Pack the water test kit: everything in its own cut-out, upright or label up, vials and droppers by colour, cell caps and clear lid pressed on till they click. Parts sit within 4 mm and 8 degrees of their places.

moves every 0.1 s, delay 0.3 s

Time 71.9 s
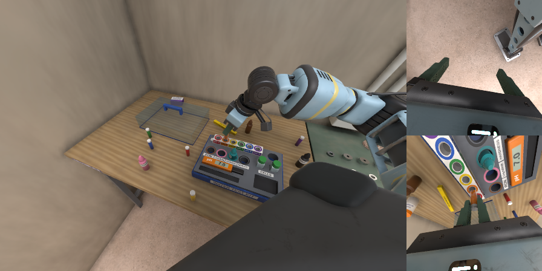C546 R522595344474594521441501419015e610554314 L449736168486594531596521481110e466610134

R501509501501500500500
R501512501
R500515500
R500516500
R500513500
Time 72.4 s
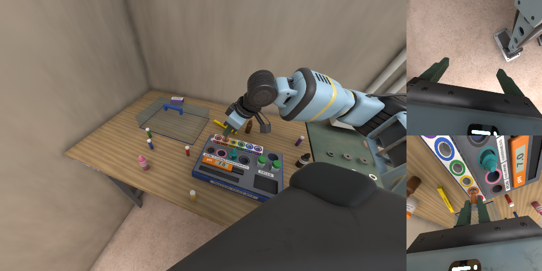C546 R522597345474594522441503419015e610555313 L449736168486594531596521481110e466610134

R500509500
hold
hold
hold
hold
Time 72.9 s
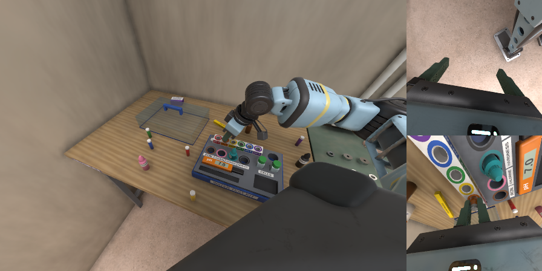C546 R522604345474594522441503419015e611557313 L449736169486594531596521481110e466610134

R500501500500500500507
hold
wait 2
R500490500e500493501
R500474500
R498470512500501499500
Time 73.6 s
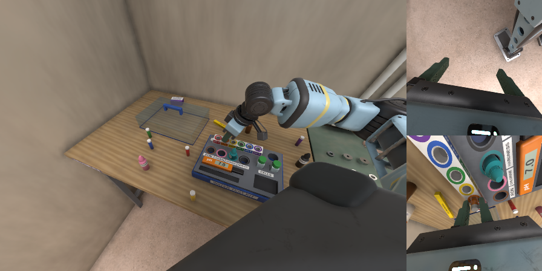C546 R522604345474594522441503419022e611557313 L449736168486594531596521481110e466610134

R495480531498502498500
R493495547496504497500
R493506554495506496500
R493512555495506495510
R493515554496506495500e460502518
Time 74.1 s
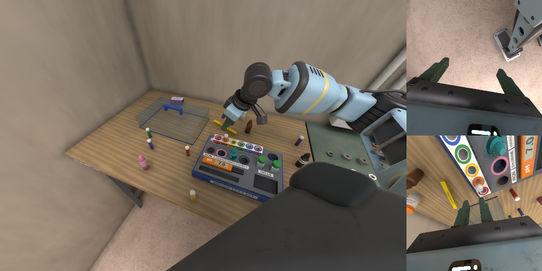C546 R521594353476595521439502421022e607554316 L449736169486594531596521481110e466610134

R494521551496506496500e461502515
R495529546497505496500
R497534532498503497500
R499531515
R501523504
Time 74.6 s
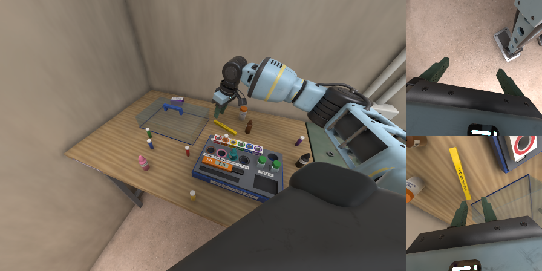C546 R517602381486598513431499428032e588556325 L449736169486594531596521481110e466610134

hold
R500503500
hold
hold
hold
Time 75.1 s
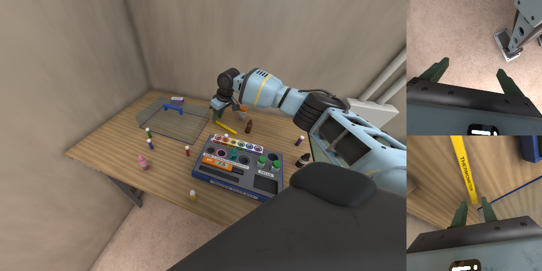C546 R517614387488599512430500429032e579561327 L449736168486594531596521481110e466610134

R500507501
R500513501500500499496
R500514501
R500510500
R500505500
hold
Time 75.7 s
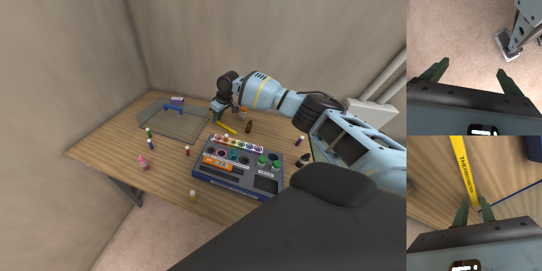C546 R517617387489599512430501429028e579562327 L449736168486594531596521481110e466610134

hold
R499500500501500500482
hold
hold
hold
hold
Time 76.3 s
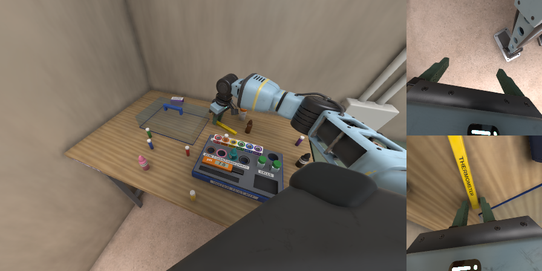C546 R517619387489599513430501429022e579563327 L449736168486594531596521481110e466610134

hold
R500484498500498500500
R500468495500494500500
R501458484500484500500e513481500
R501461473500473500500
R502468467500466500500
R502477466500463500500
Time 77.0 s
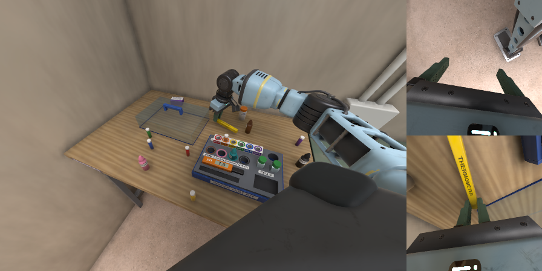C546 R517612386488598513433501426015e580561327 L449736168486594531596521481110e466610134

R502484467500462500500
R502487468499462500500
R502490468499463500500e509496497
R502492469500463500500e509495497
R503493470500463500500e508497497
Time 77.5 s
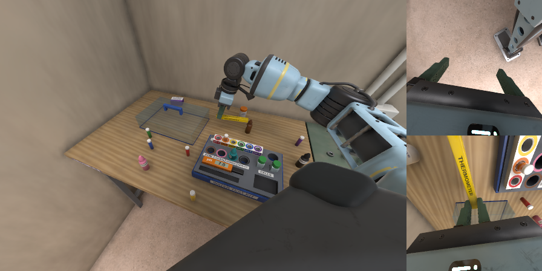C546 R517597370483598504486502401015e590555325 L449736168486594531596521481110e466610134

R503493471499463500500e505498498
R503494471499463500500e503498499
R503495472500463500500e503497499
R504495472500463500500e500499500
R504494472500463500500e500499500
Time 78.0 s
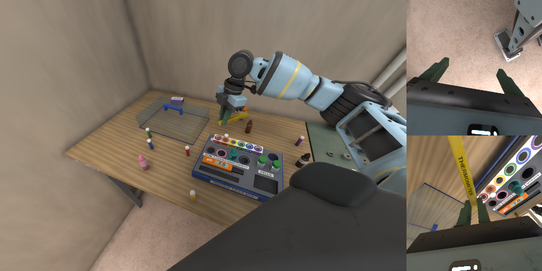C546 R519592354485598491553501415015e594553323 L449736169486594531596521481110e466610134

R504495472500463500500
R504495472500463500500
R504495472500463500500
R504496472500463500500
R504497471500463499500e497493502
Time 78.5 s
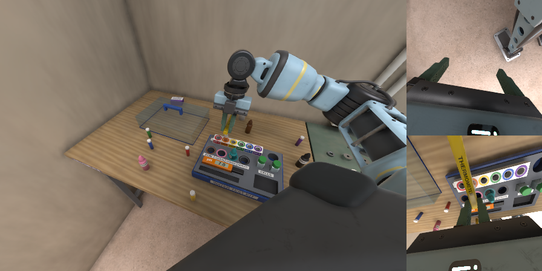C546 R521589339494598483595500469015e595552323 L449736168486594531596521481110e466610134

R504498471500463499500e497488502
R504499471500463500500e499491501
R505502469500463500500e498491501
R505508468500463500500e497494501
R504514469500464500500e495502502
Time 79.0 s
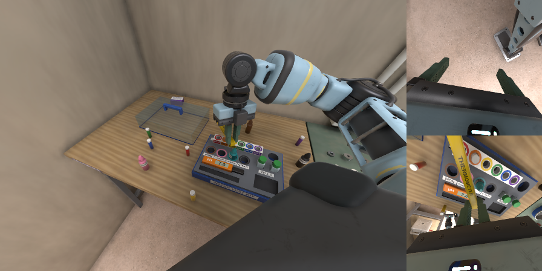C546 R523587323507598484593499537015e594550323 L449736168486594531596521481110e466609134

R504526472500468500500e495511502
R504537476499473500500e496518501
R502536486499484500500e499516500
R501527495500494500500e501512499
R500515499
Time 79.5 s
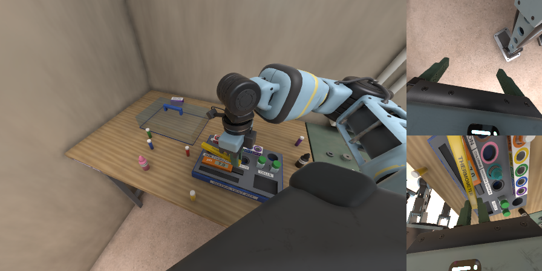C546 R525594307517598492550498586015e592550324 L449736169486594531596521481110e466610134

R500505500
hold
R500500500
hold
R499502499500500501500
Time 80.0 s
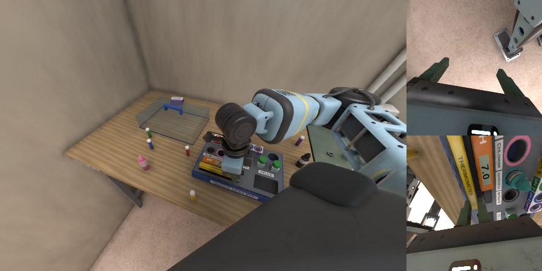C546 R526606304518598494537499593015e591555324 L449736168486594531596521481110e466610134

R498504499500499501500
R498508499
R499510500
R500507500
hold
hold
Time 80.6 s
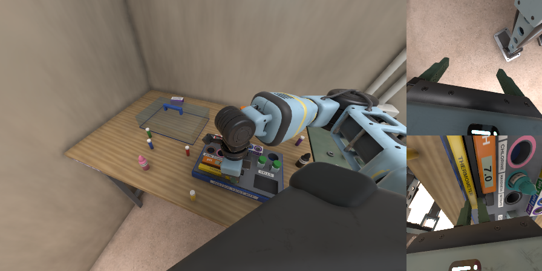C546 R525608303517598494536499593015e591557324 L449736168486594531596521481110e466610134

R499498500
R498492499
R498488498
R499489499
R500492500
R500495501
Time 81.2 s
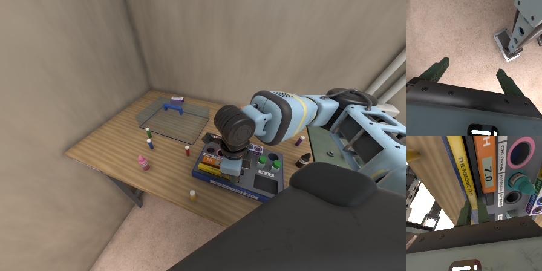C546 R524606303517598494536499593015e590556324 L449736168486594531596521481110e466610134

R500498500
hold
hold
hold
R501501501
R502503502
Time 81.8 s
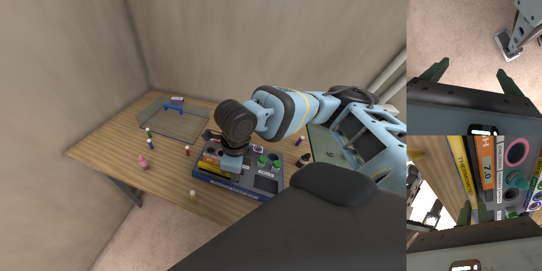C546 R524603303517598494536499593015e590555325 L449736168486594531596521481110e466610134

R501507502
R500511501
R500512500
R500511500
R500508500
R500504500
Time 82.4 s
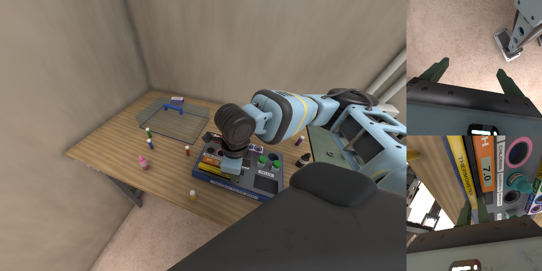C546 R525607303517598494536499593015e591556324 L449736168486594531596521481110e466609134

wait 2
R499498499
R498492499
R499488499
R500489500
R500492500
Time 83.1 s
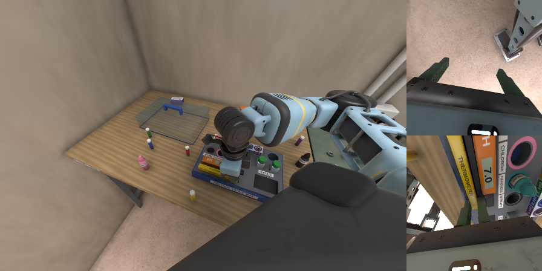C546 R524608303517598494536499593015e591557324 L449736168486594531596521481110e466610134

R500495500
hold
hold
hold
R501501501
